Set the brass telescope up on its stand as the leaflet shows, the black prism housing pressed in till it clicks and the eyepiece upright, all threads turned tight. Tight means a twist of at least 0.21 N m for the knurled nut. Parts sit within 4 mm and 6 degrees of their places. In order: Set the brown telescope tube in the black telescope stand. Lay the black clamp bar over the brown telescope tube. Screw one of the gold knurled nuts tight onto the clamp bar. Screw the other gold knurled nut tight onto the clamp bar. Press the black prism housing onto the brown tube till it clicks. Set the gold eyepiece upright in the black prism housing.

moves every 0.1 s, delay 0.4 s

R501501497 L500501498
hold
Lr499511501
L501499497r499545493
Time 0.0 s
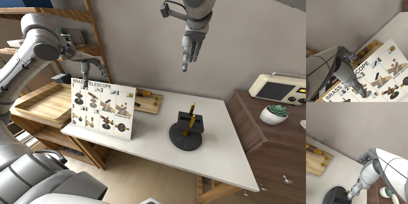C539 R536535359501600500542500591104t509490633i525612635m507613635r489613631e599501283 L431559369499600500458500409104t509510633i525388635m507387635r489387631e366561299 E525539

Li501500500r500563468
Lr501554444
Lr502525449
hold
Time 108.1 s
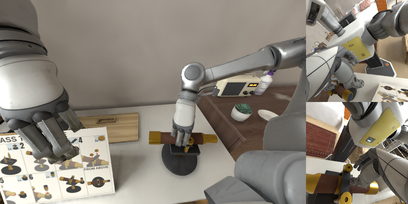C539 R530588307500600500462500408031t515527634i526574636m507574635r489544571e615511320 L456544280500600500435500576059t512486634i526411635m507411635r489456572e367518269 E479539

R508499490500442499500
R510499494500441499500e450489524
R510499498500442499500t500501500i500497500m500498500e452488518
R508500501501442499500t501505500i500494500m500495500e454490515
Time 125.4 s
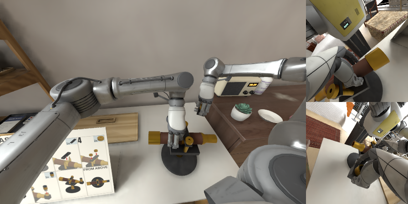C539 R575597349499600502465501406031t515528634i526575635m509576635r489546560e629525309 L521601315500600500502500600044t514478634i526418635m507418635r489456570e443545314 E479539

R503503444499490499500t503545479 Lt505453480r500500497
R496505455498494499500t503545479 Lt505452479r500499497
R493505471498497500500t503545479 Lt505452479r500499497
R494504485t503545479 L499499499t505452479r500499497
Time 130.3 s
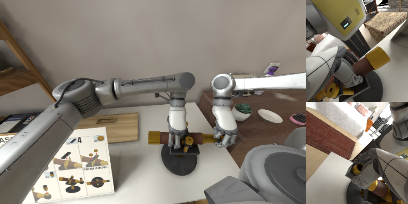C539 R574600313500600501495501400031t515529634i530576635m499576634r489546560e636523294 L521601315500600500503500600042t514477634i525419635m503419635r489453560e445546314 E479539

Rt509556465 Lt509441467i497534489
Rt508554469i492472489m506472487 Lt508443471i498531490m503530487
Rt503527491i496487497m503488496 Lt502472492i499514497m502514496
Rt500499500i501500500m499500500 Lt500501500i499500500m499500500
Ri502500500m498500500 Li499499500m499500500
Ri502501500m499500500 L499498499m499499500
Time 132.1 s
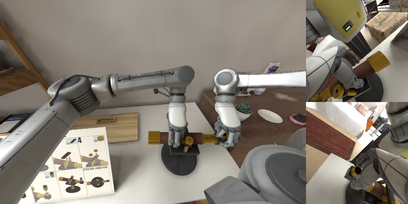C539 R574592314500600502495502400052t513517634i526584636m505587635r489543570e637522291 L519593315500600500502500600051t513482634i526414636m507415635r489456571e442542314 E479539

R480472551500516500500 L436497511499478500500t500501500i500501500m500500501e432501482
R480475554500517500500 L435499510500472501500m500499500r500500501e429501475
R480480554500517500500 L436501509500466501500e429501468
R480483555501517500500 L437502509499461500500e431500461
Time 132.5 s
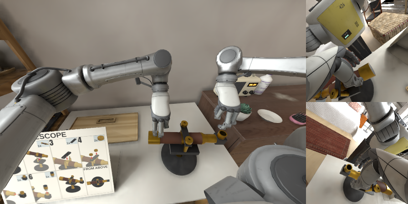C539 R569576327501600501478501403049t513518634i526583636m506584635r489543571e634521298 L499586319501600500488500599041t514477634i526419635m507419635r489456571e420538311 E479539

R480491555501517500500 L438503510499456500500
R480498554501516500500e473503534 L440504510500452500500
R484505543501513500500e478502526 L444504509500451500500
R489509527502510500500 L448505508500450500500
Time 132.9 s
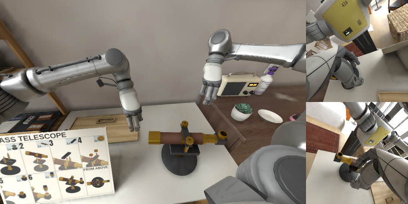C539 R562567350500600500454500411049t513518634i525583636m506584635r489543571e626521313 L472586324500600500442500582045t514480634i526419635m507418635r489456572e390537297 E479539

R495507513502506500500 L452505507500449500500
L455505506501449500500e469487444
R499500500 L457506506501449500500e477484449
R499500499 L459506506501449500500
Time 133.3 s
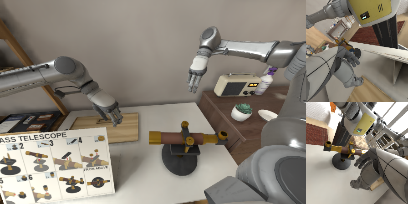C539 R556569368500600499438500421049t513518634i525583636m506584635r489543571e618522323 L448589329500600499402500522045t514480634i526419635m507418635r489456572e366536273 E479539

L461506506500449501500
L463506506500450501500
L466506505501450501500
L467507505501449501500
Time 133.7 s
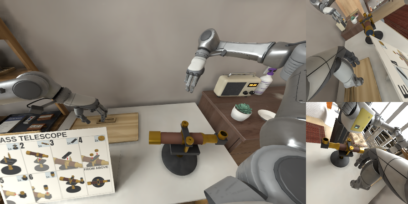C539 R555570370500600500437500423049t513518634i525583636m506584635r489543571e617523324 L429592332500600499415500448045t514480634i526419635m507418635r489456572e355530251 E479539

L468508506501449501500
R500499499 L469508506501449501500
L470508506501448501500
L470509506500448502500e507511529
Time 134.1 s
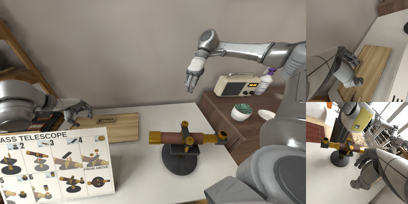C539 R555570370500600500437500423049t513518634i525583636m506584635r489543571e617523324 L413595335501600499474499404045t514480634i526419635m507418635r489456572e351532241 E479539

L471509506500449502500e511508535
L472509506500449502500e513507537
L473510505499449502500e515508538
L473511505499449502500e518510540
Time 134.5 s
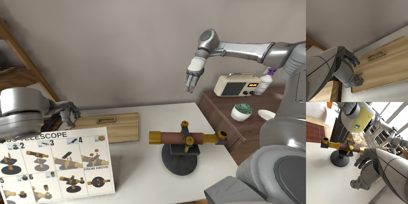C539 R555570370500600500437501423049t513518634i525583636m506584635r489543571e617523324 L400599337502600500548499412045t514480634i526419635m507418635r489456572e352538247 E479539

L474512505499448502500e520501539
L476514504498448501500e524485539
L476515504498449501500e527479538
L476516505499450502500e530479538
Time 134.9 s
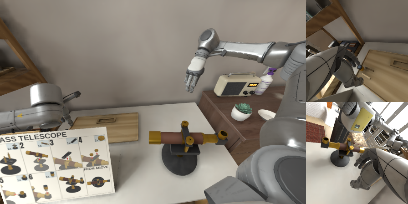C539 R555570370500600500437501423049t513518634i525583636m506584635r489543571e617523324 L388603340502600501595499469045t514480634i526419635m507418635r489456572e357540260 E479539

L478523504499453502500e529491536
L481529503499459501500e525505532
L487528501499472500500e517514523
L494521500500486500500e510515515
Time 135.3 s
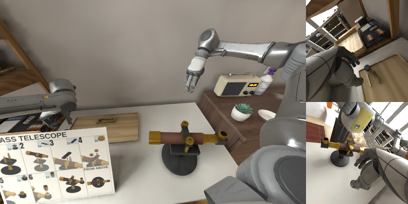C539 R555570370500600501437501423049t513518634i525583636m506584635r489543571e617523324 L377610342501600500590499543045t514480634i526419635m507418635r489456572e367533274 E479539

L498511499501495501500
L500504499
L500500499
hold
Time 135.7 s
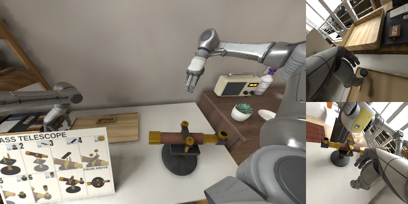C539 R555570370500600500437501423049t513518634i525583636m506584635r489543571e617523323 L371622343501600500563500577045t514480634i526419635m507418635r489456572e374536283 E479539

hold
hold
hold
L498499498
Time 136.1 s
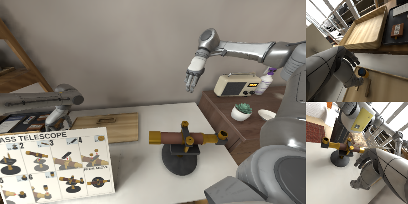C539 R555570370500600500437500423049t513518634i525583636m506584635r489543571e617523324 L371623343500600500563500578045t514480634i526419635m507418635r489456572e374537283 E479539

hold
hold
hold
L500505498t500498500i500502500m500502500
L500511498499500500500i500501500m500500501
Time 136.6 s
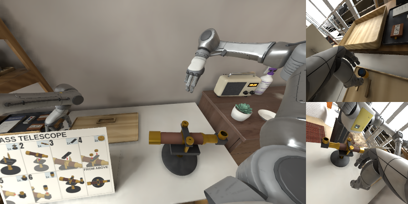C539 R555570370500600500437500423049t513518634i525583636m506584635r489543571e617523324 L371623343500600500563500578045t514480634i526419635m507418635r489456572e374537283 E479539

L499517498t501491499i500504500m500503500r500500498
L499520499t500498500i500502500m500502500r500500499
L499516499t501497500i500505500m500505500
L500510498t500498501i500505500m500505500r500500501
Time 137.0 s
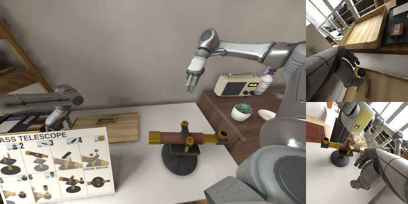C539 R555570370500600500437500423049t513518634i525583636m506584635r489543571e617523324 L371625343500600500563500578043t514479634i526420635m507419635r489456572e374538284 E479539

Li500505500m500505500
Lt500497500i500505500m500505500
L499499499t501495500i500505500m500505500
Li500501500m500505500
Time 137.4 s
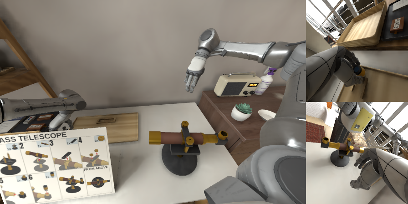C539 R555570370500600500437500423049t513518634i525583636m506584635r489543571e617523324 L370632343500600499563501578034t515474634i526425635m507424635r489456571e375543285 E479539

Lt500500499m500505500
Lt500498500i500502500m500501500
Lt501490498i499507499m500503499r500500499
Lt502483496i499509498m500505497r500500497
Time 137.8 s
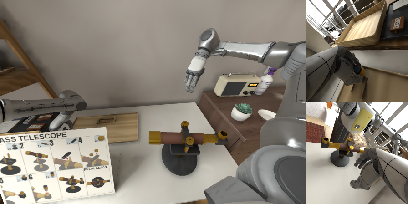C539 R555570370500600500437500423049t513518634i525583636m506584635r489543571e617523324 L370632343500600499563501578027t515472635i526428636m507429635r489456571e374543285 E479539

Lt502483496
L500499499t502483496i499509498m499507498r500500497
L500494499t501484496m499507498r500500497
L501487499500501500500t501483495i498510497r500500497
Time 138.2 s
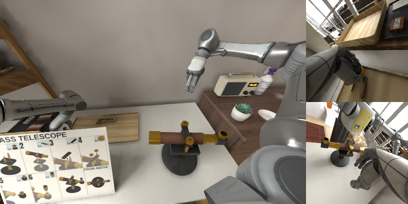C539 R555570370500600500437500423049t513518634i525583636m506584635r489543571e617523324 L370632343500600499563501578025t515471634i526429636m507431635r489456570e374543285 E479539

L507476498500505500500t501483495r500500497
L516468497500510500500t501483495i498511497m500507497r500499497e500477496
L530466496500518500500t502481495i498512497m500508497r500499497e501473495
L544468495500525499500t502479493i498513496m500509496r500499497e504474498
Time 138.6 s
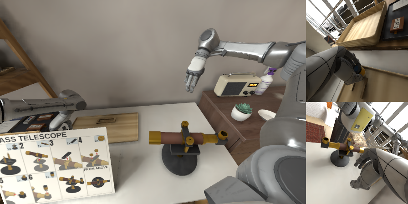C539 R555570370500600500437500423049t513518634i525583636m506584635r489543571e617523324 L371630343500600499563501577024t515470634i526429636m506431635r489456566e374541284 E479539

L552471494500528499500t502479494r500499497
L555475494500528500500t502479494
L557477493500529500500t502479494m500508497r500499499
L557478493499529499500t502479494r500499499
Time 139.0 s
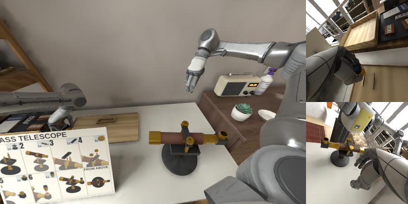C539 R555569370500600500437500423049t513518634i525583636m506584635r489543571e617523324 L383617342500600500581500559023t515470634i526429636m506431635r489455563e374530282 E479539

L557479494499529499500t502479494
L558480494500529499500t501479494e520484512
L558480493500529499500t501479494
L558480493500530499500t501479494
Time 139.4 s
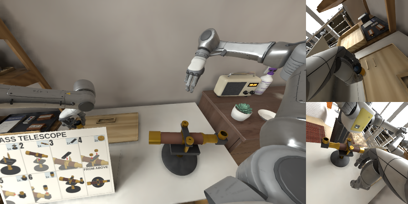C539 R555570370500600500437500423049t513518634i525583636m506584635r489543571e617523324 L407606339500600500598500520023t515470634i526429636m507431635r489454560e378522284 E479539

L557481494499529499500t501479494
L558481494499529499500t501479494
L559481494500529499500t501479494e526488513
L558482494500529499500t501479494e526487511
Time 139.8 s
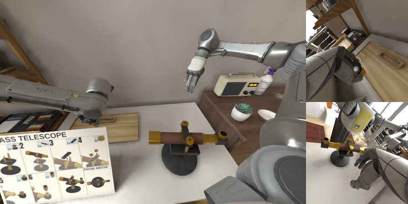C539 R555570370500600500437500423049t513518634i525583636m506584635r489543571e617523324 L432598337499600500597501476023t515470634i526429636m507431635r489454560e387515288 E479539

L559482494500529499500t501479494
L559482493500529499500t501479493
L559482493500530499500t501479493
L559482494500530499500t501479494
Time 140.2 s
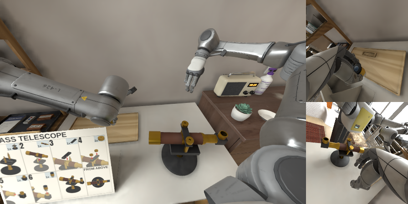C539 R555570370500600500437500423049t513518634i525583636m506584635r489543571e617523324 L457591334499600500578500438023t515470634i526429636m507431635r489454560e398510293 E479539

L559483494500529498500t501479494
L558483495500529498500t501479494e525495507
L559483495500529499500t501479494e526498508
L559483494500529499500t501479494e526501508
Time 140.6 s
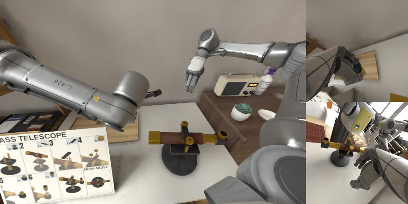C539 R555570370500600500437500423049t513518634i525583636m506584635r489543571e617523324 L479584332499600500549500413023t515470634i526429636m507431635r489454560e407507297 E479539

L559485494500529498500t501479494e526503508
L559485495500530498500t501479494
L559485495500530498500t501479494
L560486494500529498500t501479494
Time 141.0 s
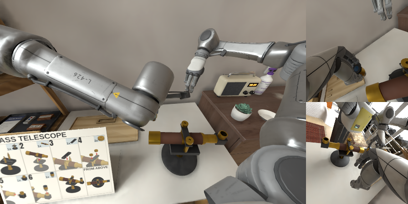C539 R555570370500600500437501423049t513518634i525583636m506584635r489543571e617523324 L508576329499600499503500400023t515470634i526429636m507431635r489454560e422504301 E479539

L559488495500528498500t501479494
L555490496500527498500t501479494e532508506
L544493497500521498500t501479494
L529496498500514498500t501479494
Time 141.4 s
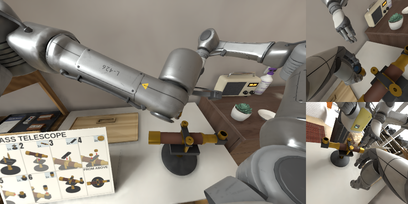C539 R555570370500600500437501423049t513518634i525583636m506584635r489543571e617523324 L530571327499600499465499406023t515470634i526429636m507431635r489454560e431505303 E479539

L514498499500507498500t501479494
Lt501479494
Lt501479494
L499499499t501479494
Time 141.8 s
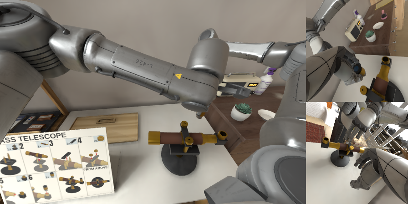C539 R555570370500600500437500423049t513518634i525583636m506584635r489543571e616523324 L552569325499600499433499426023t515470634i526429636m507431635r489454560e445508305 E479539

Lt501479494 B500500499
Lt501479494 B500500489
Lt501479494 B500500472
Lt501479494 B500500455
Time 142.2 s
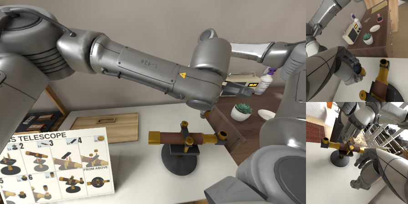C539 R555570370500600500437501423049t513518634i525583636m506584635r489543571e616523324 L553569325500600499432500427023t515470634i526429636m507431635r489454560e446509306 E479539

Lt501479494 B500500446
Lt500479494 B500500446
Lt500479494 B500500454
Lt500479494 B500500470
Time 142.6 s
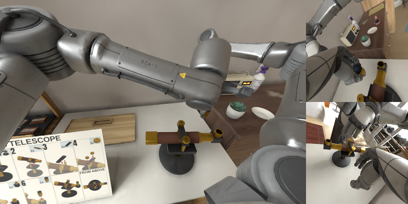C539 R555570370500600500437501423049t513518634i525583636m506584635r489543571e617523324 L554569325501600499432500427023t515470634i526429636m507431635r489454560e447509305 E479539

Lt500479494
Lt500479494
Lt500479494
Lt500479494i498513496
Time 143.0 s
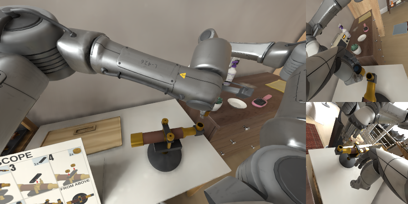C539 R554570370500600501437500423049t513518634i525583636m506584635r489543571e616523324 L553569325500600499432500427023t515470634i526429636m507431635r489454560e445509306 E479539

Lt500479494
Lt500479494m500507498
Lt500479494
Lt500479494
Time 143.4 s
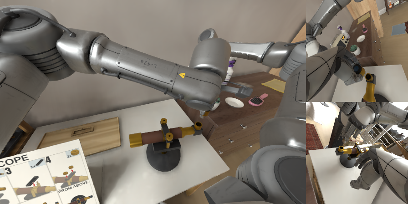C539 R555570370500600500437500423049t513518634i525583636m506584635r489543571e617523324 L553569325500600499432500427023t515470634i526429636m507431635r489454560e446509306 E479539

Lt500479494
Lt500479494
L500501498t500479494
L499505498t500479494
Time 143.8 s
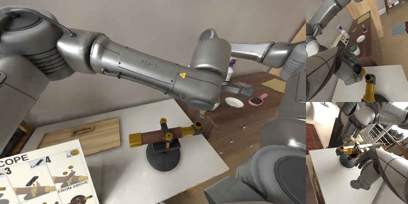C539 R555570370500600500437500423049t513518634i525583636m506584635r489543571e616523324 L553569325500600499432500427023t515470634i527429636m507431635r489454560e446509306 E479539

L498511499501500500500t500479494i497513496
L497518500t500479494
L497521499502500499500t500479494
L498518499t500479494
L499512499t500479494
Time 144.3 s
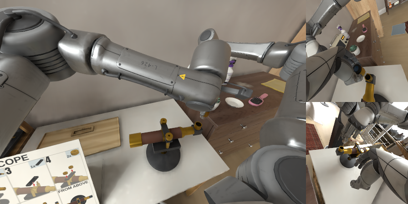C539 R555570370500600500437500423049t513518634i525583636m506584635r489543571e616523324 L553570325500600499432500427023t515470634i527429636m507431635r489454560e446509306 E479539

Lt500479494
Lt500479494
Lt500479494
L499499498t500479494
